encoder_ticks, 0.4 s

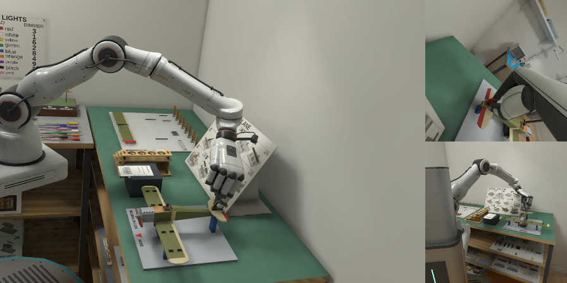R joints 49 47 67 -72 87 62, 381 -620 110, -25 6 -97, -56 -83 10, 0, tips 22 56 176, 24 75 178, 9 64 89, -15 61 79, -31 59 72. Torso joints 485. Base. Camera -599 -1291 793, 74 56 -38, 64 -75 16
2607,2583,2812,1224,3042,2759,0,22,56,176,24,75,178,9,64,89,-15,61,79,-31,59,72,485,0,0,2048

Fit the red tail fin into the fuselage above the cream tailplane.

2610,2590,2800,1223,3048,2754,0,26,74,170,27,57,171,9,64,89,-15,62,79,-30,59,72,485,0,0,2048
